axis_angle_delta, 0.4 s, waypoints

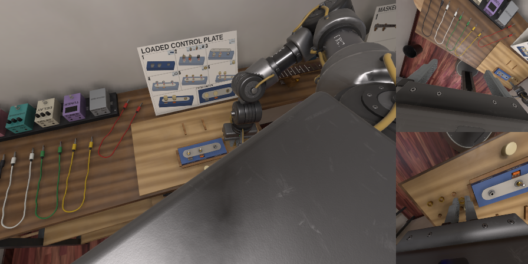R 292 -352 74, 0 0 -100, 49 87 0, 14. L 577 261 499, 0 0 -100, 0 -100 0, 110. Head -36 60. Camera 104 -39 747, 40 -29 -87, -58 -81 0

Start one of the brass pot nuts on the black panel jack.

right position: 0.9 1.3 0.2; rotation: 0.00 0.00 1.00 37.6; gripper: 1.0
left position: 0.0 0.0 0.0; rotation: -0.36 -0.11 0.93 0.1
